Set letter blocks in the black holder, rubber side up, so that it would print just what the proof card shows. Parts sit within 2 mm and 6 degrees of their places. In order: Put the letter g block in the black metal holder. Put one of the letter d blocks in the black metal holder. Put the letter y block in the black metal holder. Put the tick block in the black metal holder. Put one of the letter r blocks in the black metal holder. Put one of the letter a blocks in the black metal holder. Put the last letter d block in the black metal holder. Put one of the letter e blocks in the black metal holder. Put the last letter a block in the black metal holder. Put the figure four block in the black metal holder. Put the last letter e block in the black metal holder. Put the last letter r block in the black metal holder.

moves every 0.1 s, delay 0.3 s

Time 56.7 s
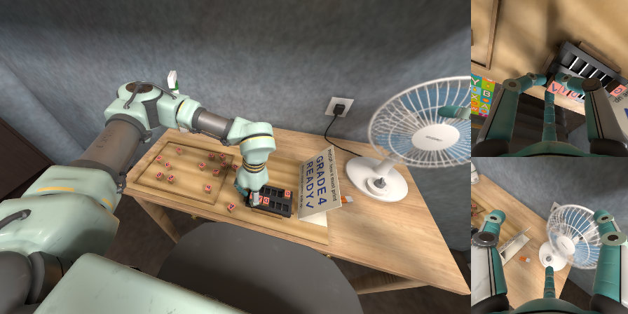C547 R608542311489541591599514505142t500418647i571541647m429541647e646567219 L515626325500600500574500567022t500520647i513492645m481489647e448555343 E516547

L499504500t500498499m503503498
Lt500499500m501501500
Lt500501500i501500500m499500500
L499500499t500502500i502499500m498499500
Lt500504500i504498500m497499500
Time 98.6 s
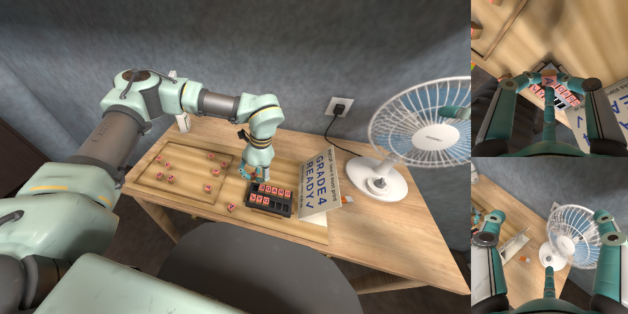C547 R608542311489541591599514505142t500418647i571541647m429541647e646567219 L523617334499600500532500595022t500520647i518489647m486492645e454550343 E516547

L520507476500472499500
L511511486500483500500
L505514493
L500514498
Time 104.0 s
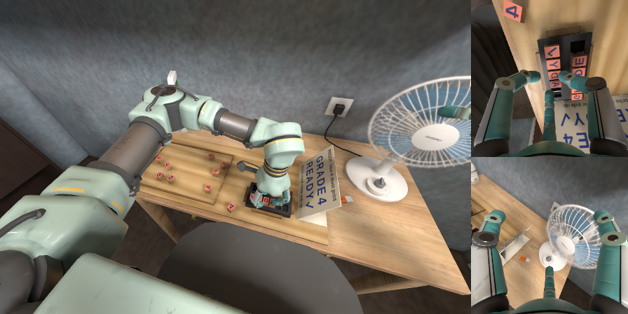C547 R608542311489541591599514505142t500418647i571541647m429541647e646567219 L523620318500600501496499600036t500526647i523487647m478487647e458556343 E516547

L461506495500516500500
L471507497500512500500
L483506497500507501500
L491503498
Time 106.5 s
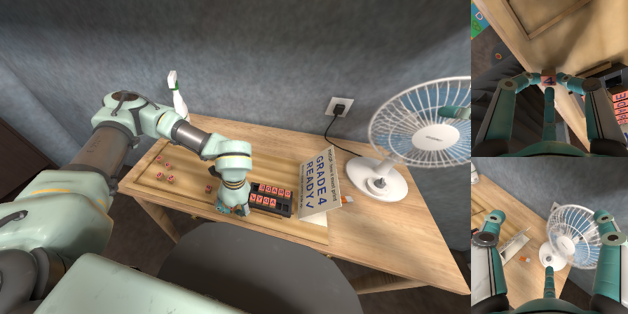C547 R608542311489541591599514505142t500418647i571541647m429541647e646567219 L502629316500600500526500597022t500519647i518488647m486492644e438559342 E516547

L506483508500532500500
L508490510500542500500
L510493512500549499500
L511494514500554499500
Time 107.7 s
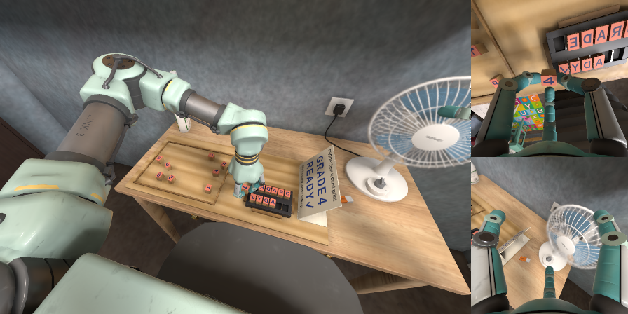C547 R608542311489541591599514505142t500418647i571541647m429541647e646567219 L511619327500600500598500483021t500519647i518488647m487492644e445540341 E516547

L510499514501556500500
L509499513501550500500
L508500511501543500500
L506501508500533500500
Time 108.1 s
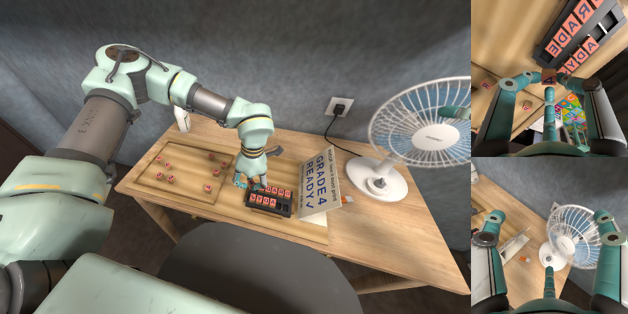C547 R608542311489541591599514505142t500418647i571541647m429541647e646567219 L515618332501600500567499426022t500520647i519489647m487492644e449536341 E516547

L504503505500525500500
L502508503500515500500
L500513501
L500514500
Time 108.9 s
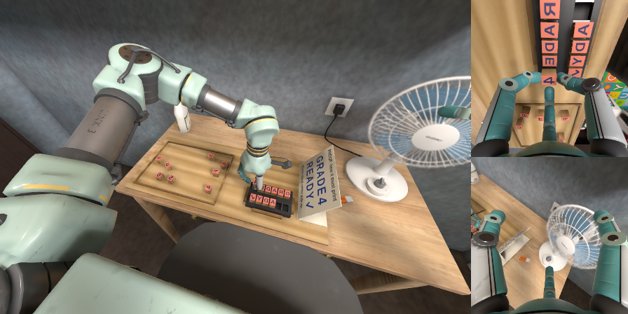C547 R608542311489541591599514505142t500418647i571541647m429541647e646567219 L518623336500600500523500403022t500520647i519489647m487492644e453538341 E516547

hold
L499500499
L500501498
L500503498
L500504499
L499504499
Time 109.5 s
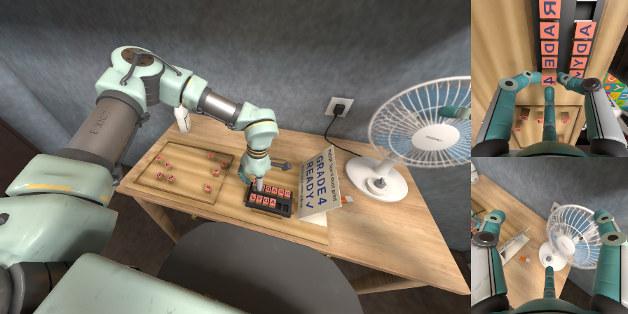C547 R608542311489541591599514505142t500418647i571541647m429541647e646567219 L518624336500600500523500403022t500520647i519489647m487492644e453538341 E516547

L499504500
hold
hold
hold
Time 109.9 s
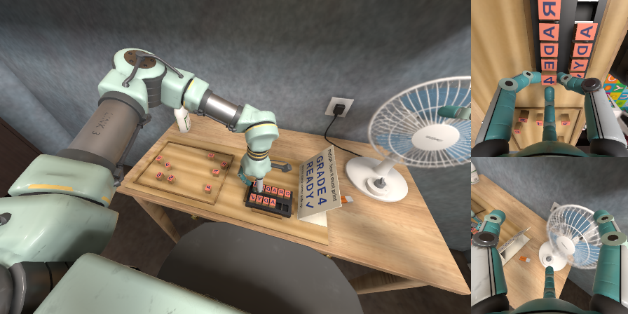C547 R608542311489541591599514505142t500418647i571541647m429541647e646567219 L518626336500600500523500403022t500520647i519489647m487492644e453539341 E516547

L499501499
L499503499t500497499i497504498
L499504499t500499500i499501500
Lt500501500i501500500m499500500
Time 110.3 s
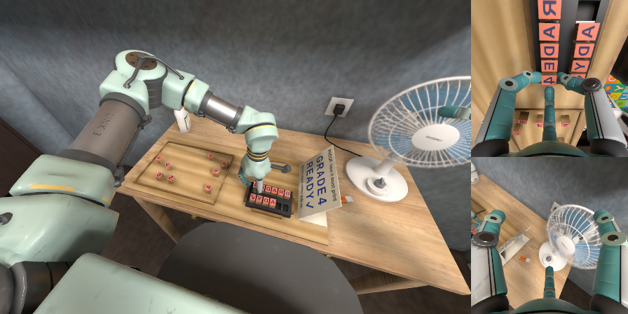C547 R608542311489541591599514505142t500418647i571541647m429541647e646567219 L518627336500600500523500403022t500520647i519489647m487492644e454540341 E516547

Lt500502500i502499500m498499500
Lt500504500i503499500m496498500
Li503498500
Lt500503500m497498500
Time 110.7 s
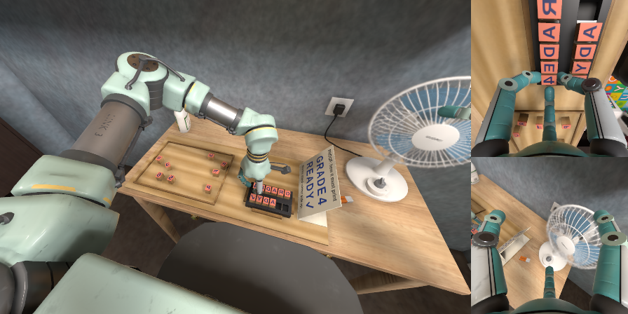C547 R608542311489541591599514505142t500418647i571541647m429541647e646567219 L518628336500600500523500403024t500521647i520488647m486492644e454541342 E516547

Li502499500
hold
hold
L498498499
L498494499
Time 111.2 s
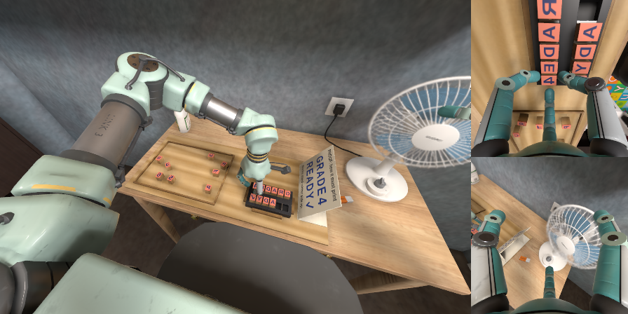C547 R608542311489541591599514505142t500418647i571541647m429541647e646567219 L518628336500600500523500403032t500525647i523487647m482490644e454541342 E516547

L497490500
L491484502500498500500i499501500m498499501
L483480505500496500500m497498502
L470480508500493500500
L458482511500490500500t500502500i501500500m496498502
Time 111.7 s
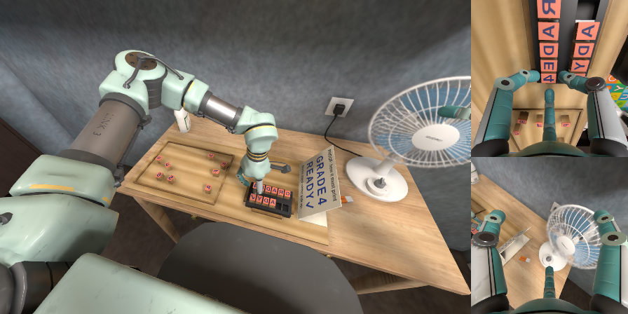C547 R608542311489541591599514505142t500418647i571541647m429541647e646567219 L518626336500600500524500403032t500525647i523487647m482490645e453539341 E516547

L445486515500487500500m497498501
L435489518500485500500
L430492520500483500500
L428495520500483500500
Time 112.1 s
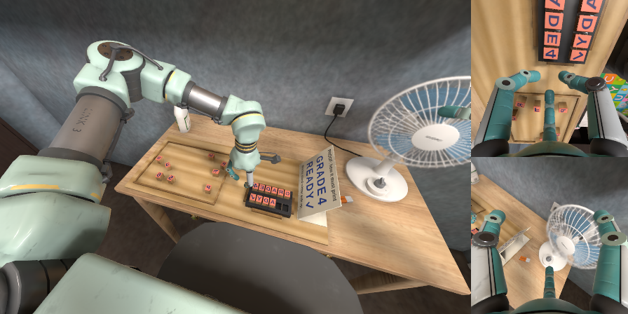C547 R608542311489541591599514505142t500418647i571541647m429541647e646567219 L505620340500600500534500406036t500526647i523487647m478487647e439535340 E516547

L428496521500483500500
L428498521500483500500
L428499521500483501500e446503472
L428500520500483501500e451504471
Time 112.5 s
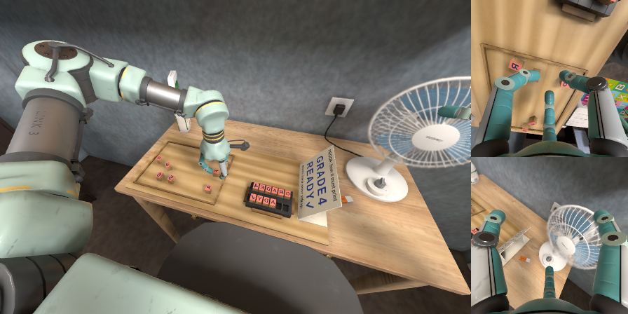C547 R608542311489541591599514505142t500418647i571541647m429541647e646567219 L482618347501600500551500414037t500527647i523487647m477487647e416535333 E516547

L428501520500483501500e454509470
L429503520500483500500e455517469
L436506518500484500500e464520474
L445507515500487500500e474514479
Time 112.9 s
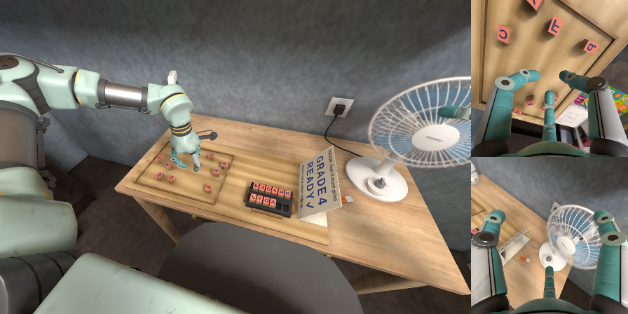C547 R608542311489541591599514505142t500418647i571541647m429541647e646567219 L458618354501600500568500426037t500527647i523487647m477487647e398536323 E516547

L458509511500490501500e484509486
L469510508500493501500
L482508505
hold
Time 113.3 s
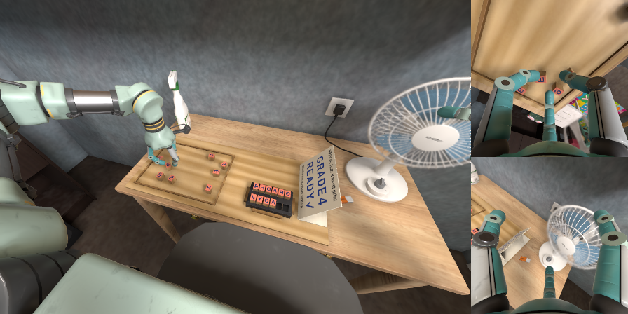C547 R608542311489541591599514505142t500418647i571541647m429541647e647567219 L438621360501600500579499439037t500527647i523487647m477487647e387542315 E516547

L498500500501499500500
L500499499
hold
hold
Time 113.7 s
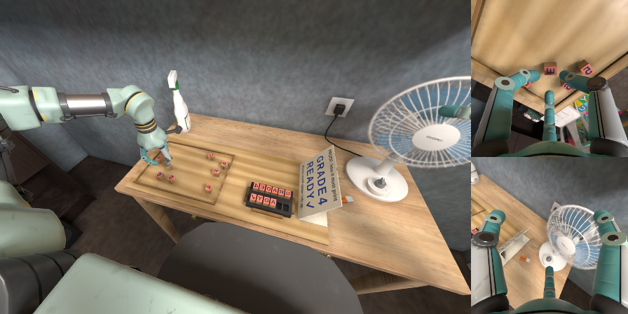C547 R608542311489541591599514505142t500418647i571541647m429541647e647567219 L433623362501600500581499441037t500527647i523487647m477487647e386543313 E516547

hold
hold
hold
L501498498
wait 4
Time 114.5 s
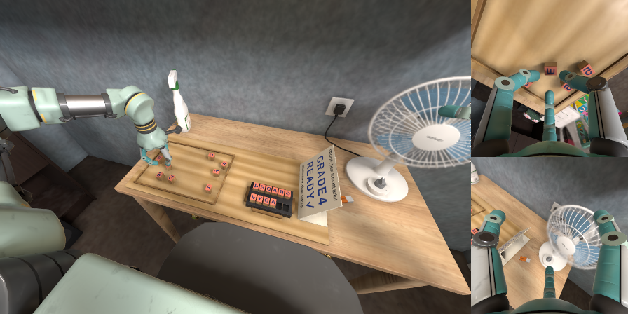C547 R608542311489541591599514505142t500418647i571541647m429541647e647567219 L433623361501600500581500442037t500527647i523487647m477487647e385543313 E516547

L500505500
L499510499
L499515499499500501500
L499516499
L500514499
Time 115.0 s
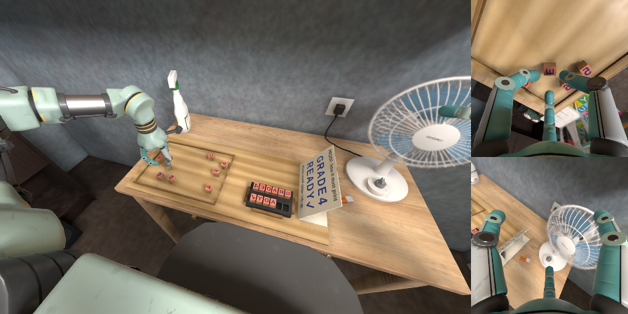C547 R608542311489541591599514505142t500418647i571541647m429541647e647567219 L434623361501600501581500442037t500527647i523487647m477487647e386544313 E516547

L500511499t500495500i496502500m504503500
Lt500494500i495503500m505503500
Lt500494500i495503500m505503500
Lt500497499i497501499
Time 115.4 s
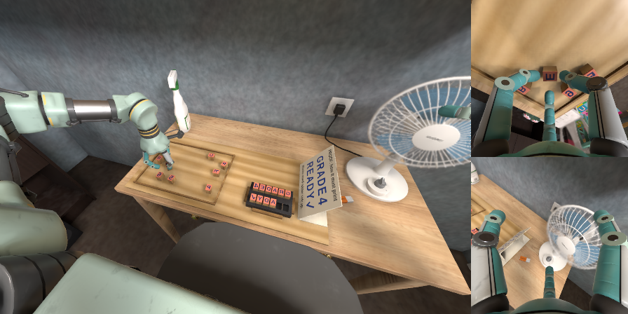C547 R608542311489541591599514505142t500418647i571541647m429541647e647567219 L434629361500600499581500442037t500527647i523487647m477487647e387546315 E516547

Lt500496498i495503498m505503498
hold
Lt500496499i495504498m504502498
L500494499i496504498
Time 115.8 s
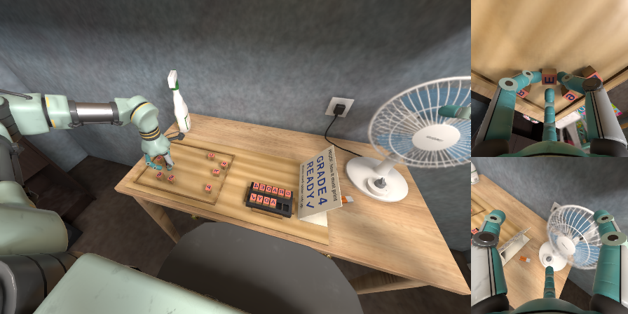C547 R608542311489541591599514505142t500418647i571541647m429541647e647567219 L434630361500600500581500442027t500521647i519489647m482490647e387546315 E516547

L501488499e499499499
L507479496501495500500e499499499
L516473492500489500500
L529474487500481500500
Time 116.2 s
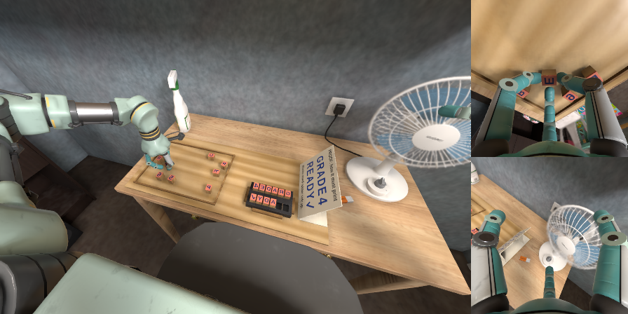C547 R608542311489541591599514505142t500418647i571541647m429541647e647567219 L434629361500600500581500442022t500520647i518489647m486492645e387546315 E516547

L540478484500475500500
L553485478500467500500
L562488475500460500500i497505498
L568491472500456500500
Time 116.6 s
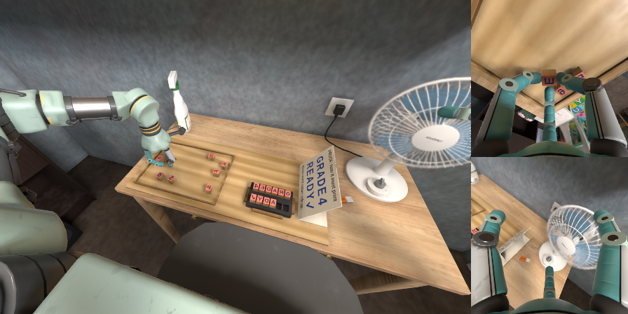C547 R608542311489541591599514505142t500418647i571541647m429541647e647567219 L440622359500600500589500454022t500520647i518489647m486492645e388544316 E516547

L569492471500454500500
L570493470500454500500
L570494471500454499500
L570495471500454499500
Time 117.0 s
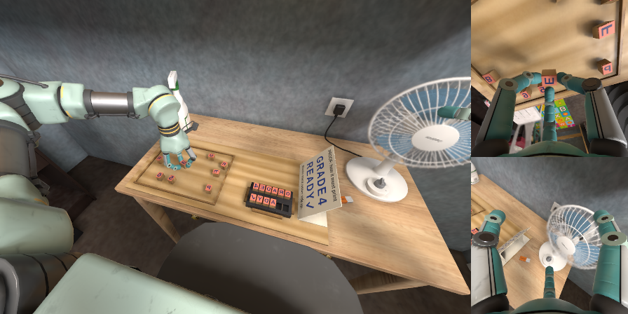C547 R608542311489541591599514505142t500418647i571541647m429541647e647567219 L460618351499600500600501497022t500520647i518489646m486492645e399544325 E516547

L569496471500454499500
L569497471500453500500e567508525
L569497471500453500500
L569498471500453500500
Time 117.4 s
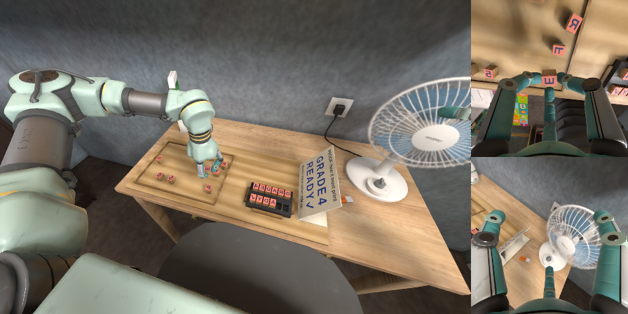C547 R608542311489541591599514505142t500418647i571541647m429541647e646567219 L484617341499600500587500549022t500520647i518489646m486492645e418546336 E516547

L569499471500454499500
L569500471501454499500e575513506
L568502472501455499500i498505499
L561502474500459500500
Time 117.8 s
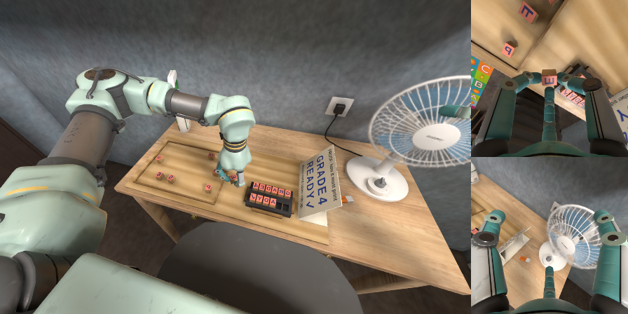C547 R608537307489541591599514506142t500418647i571541647m429541647e647562216 L508611327499600500549501587022t500520647i518489646m486492645e443544338 E516547

L552504478500465499500
L539506483500473499500
L529509488500480499500
L516512493500488500500
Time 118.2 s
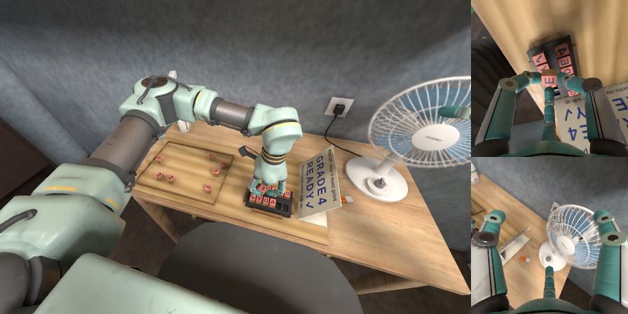C547 R608542311489541591599514505142t500418647i571541647m429541647e646567219 L531617322499600500500500600023t500520647i519489647m486492645e466554342 E516547

L507515496
L501514498
L499512499500500499500
hold
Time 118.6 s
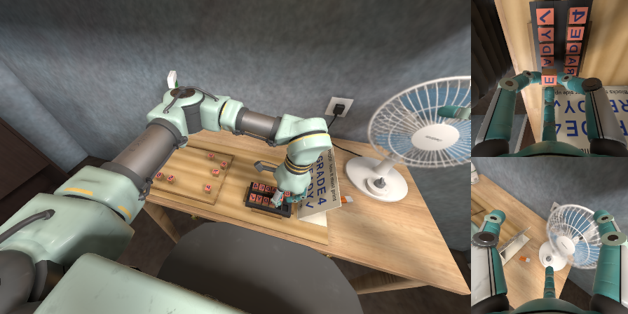C547 R607542311489541591599514505142t500418647i571541647m429541647e646567219 L540620318499600500477500597023t500520647i519489647m486492645e474558340 E516547

hold
hold
hold
hold
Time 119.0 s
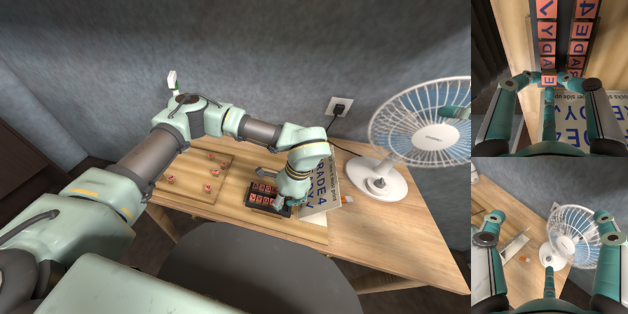C547 R607542311489541591599514505142t500418647i571541647m429541647e646567219 L541624318499600500477500597023t500520647i519489647m486492645e474561340 E516547

hold
L498499499
hold
L498499500
L498499500
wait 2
L499499498
L498499498500499500500
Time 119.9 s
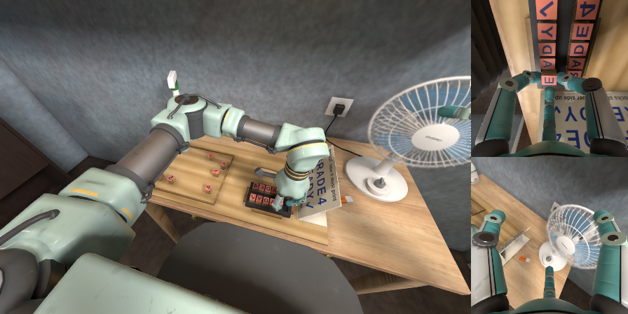C547 R608542311489541591599514505142t500418647i571541647m429541647e646567219 L540624318500600500477500597023t500520647i519489647m486492645e474561340 E516547

L498500497
L498501498500498499500
L498502498
L499503499
L499504499
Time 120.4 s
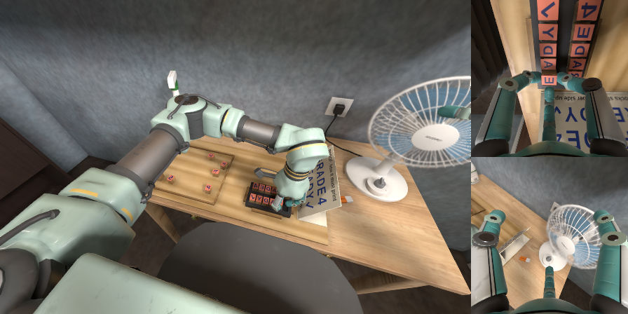C547 R608542311489541591599514505142t500418647i571541647m429541647e646567219 L540625318499600500476500597023t500520647i519489647m486492645e474561340 E516547

L499504499
L499503499
hold
hold
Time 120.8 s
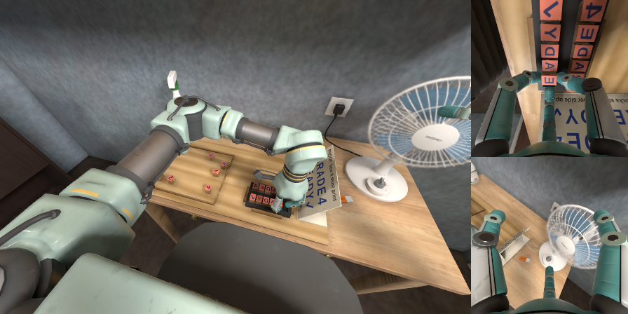C547 R608542311489541591599514505142t500418647i571541647m429541647e646567219 L540626317500600500475500597023t500520647i519489647m486492645e473563340 E516547

hold
L499501500
L499503500t500497499i497503498
Lt500499500i499501500
Lt500501500i501500500m499500500
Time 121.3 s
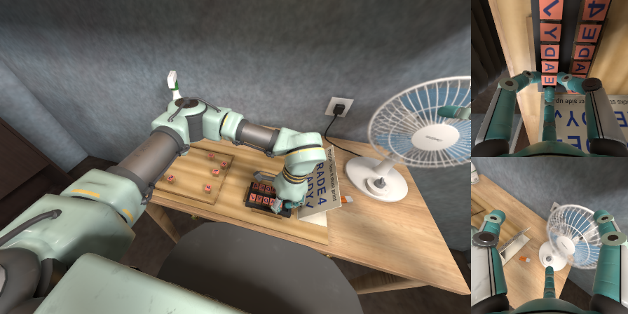C547 R608542311489541591599514505142t500418647i571541647m429541647e646567219 L540627317500600500475500597023t500520647i519489647m486492645e473563340 E516547

Lt500502500i502499500m498499500
Lt500504500i503499500m496498500
Lt500504500i504498500
Li502499500m496498501
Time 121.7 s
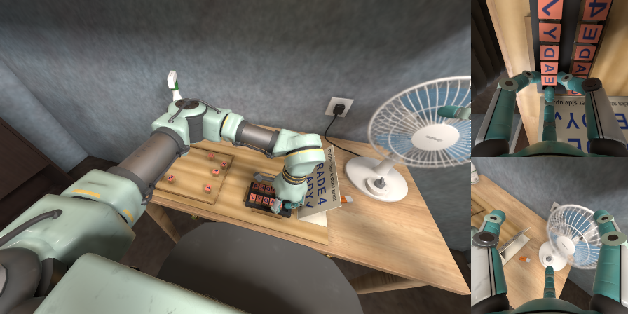C547 R608542311489541591599514505142t500418647i571541647m429541647e646567219 L540628318500600500475500597024t500521647i519489647m486492645e473564340 E516547

Lm497498501
hold
hold
L499498499
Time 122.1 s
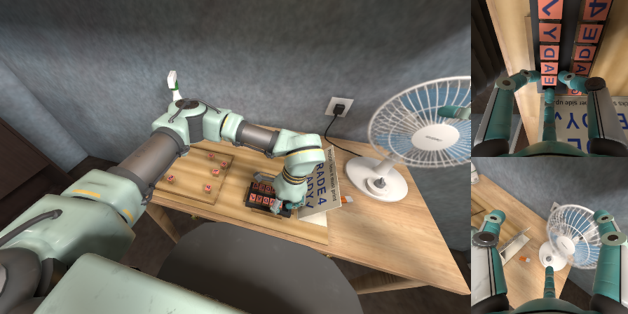C547 R608542311489541591599514505142t500418647i571541647m429541647e646567219 L540628318500600500475500597032t500525647i522487647m482490645e473564340 E516547

L499495499
L498490500
L493484505500501500500m499499501
L486480512500503500500m498499501
L476480521500505500500i499500500
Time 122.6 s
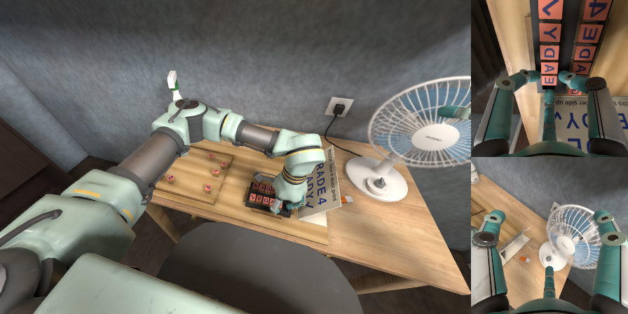C547 R608542311489541591599514505142t500418647i571541647m429541647e646567219 L540627318500600500475500597033t500526647i522487647m481489646e473563340 E516547

L467483529500506500500t500501499i501500499m497499500
L457487538500507500500m498499500
L450491545500508500500t500501500m498499500
L445494550500509500500
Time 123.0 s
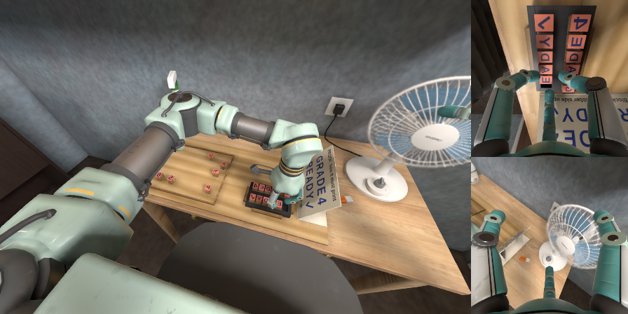C547 R608542311489541591599514505142t500418647i571541647m429541647e646567219 L535622322500600500479500598034t500526647i522487647m479488647e465558342 E516547

L443496551500510500500
L443499551501510500500
L445500550501510501500
L450503545501509501500
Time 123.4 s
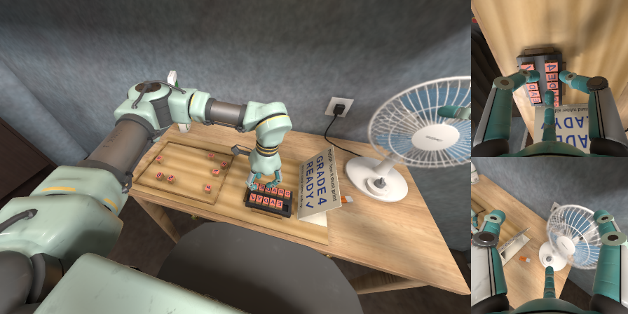C547 R607542311489541591599514505142t500418647i571541647m429541647e646567219 L519619338500600499488501599037t500527647i523487646m477487647e446554343 E516547

L457505539500508501500
L466508530500506500500
L475510522501504500500
L485508512
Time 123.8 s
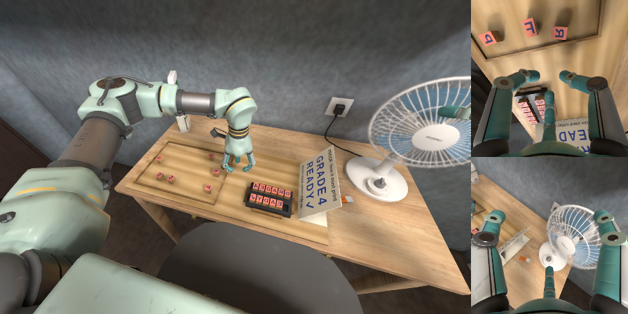C547 R608542311489541591599514505142t500418647i571541647m429541647e646567219 L501620354500600500499500600037t500527647i523487646m477487647e432552340 E516547

L493504505501501500500
hold
hold
hold
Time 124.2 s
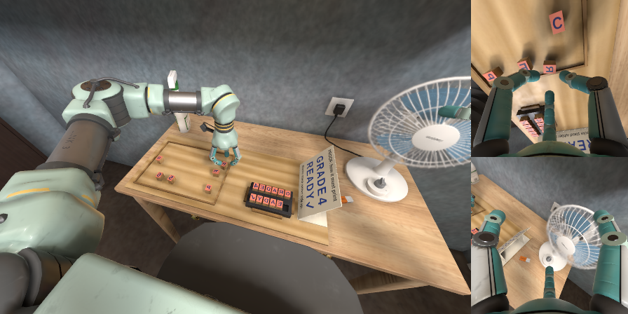C547 R608542311489541591599514505142t500418647i571541647m429541647e646567219 L493623362500600500504500600037t500527647i523487646m477487647e427553339 E516547

L500504499
L500510499500499500500
L500515499
L500516499
L500513499
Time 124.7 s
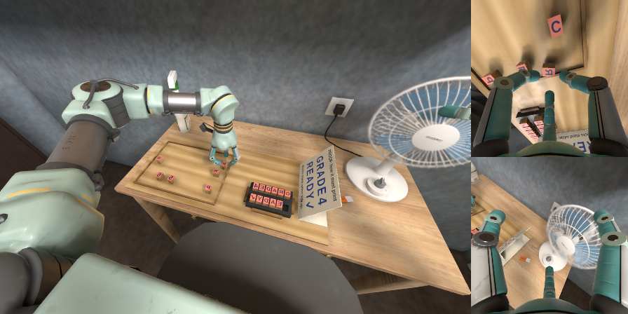C547 R608542311489541591599514505142t500418647i571541647m429541647e646567219 L493624362500600500504500600037t500527647i523487646m477487647e427554340 E516547

L500510499t500495500i497501501m504502500
L499506499t500494500
Lt500494500i496502500m504502500
Lt500495500i495503500m505502500
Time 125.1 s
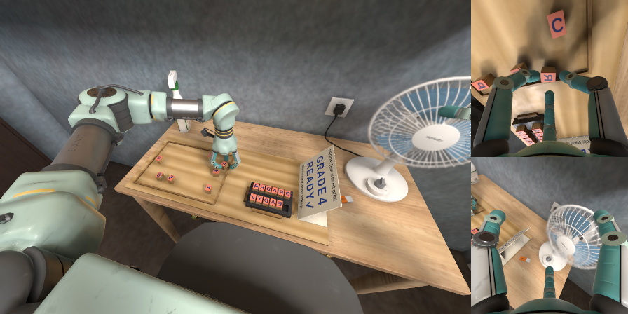C547 R608542311489541591599514505142t500418647i571541647m429541647e646567219 L494629362500600500504500600036t500526647i523487646m478487647e428557340 E516547

Lt500498499i497502499m502501499
Lt500497498i495503498m504502498
L499498499t500497498
L499494499t500495499i495504498m503502499
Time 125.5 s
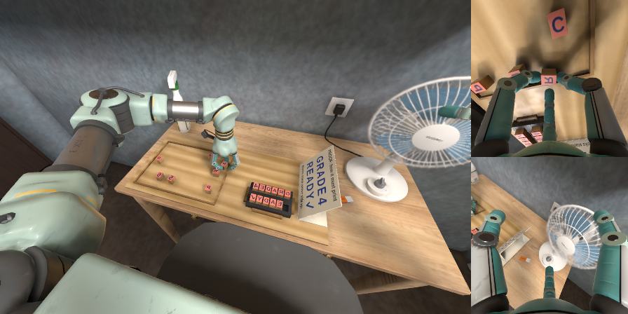C547 R608542311489541591599514505142t500418647i571541647m429541647e646567219 L494630362500600500504500600026t500520647i520488647m483490647e428557340 E516547

L500488498
L506479493500499500500
L514472487500498500500
L525473477500496500500
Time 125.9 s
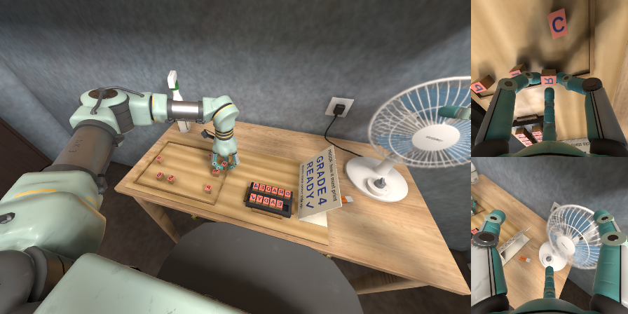C547 R608542311489541591599514505142t500418647i571541647m429541647e646567219 L494629362500600500504500600023t500519647i518488647m486492645e428557340 E516547

L534477469500495500500
L545485459499493500500i496506498
L553488453499492500500
L559491448500491500500
